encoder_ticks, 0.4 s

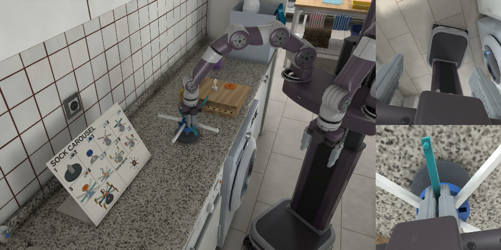R joints 30 55 24 64 0 36 -105, 479 -427 104, 0 0 -100, 97 -26 0, 8. L joints -6 14 17 117 0 32 6, 383 156 280, 0 0 -100, 0 -100 0, 94. Torso joints 919. Base. Camera 1200 506 971, -48 -64 -59, -80 60 0
2386,2676,2326,2779,2049,2459,857,8,1983,2203,2247,3376,2048,2414,2113,94,919,0,0,2048

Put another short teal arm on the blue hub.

2386,2691,2327,2769,2049,2451,857,0,1983,2204,2247,3375,2048,2414,2113,94,919,0,0,2048
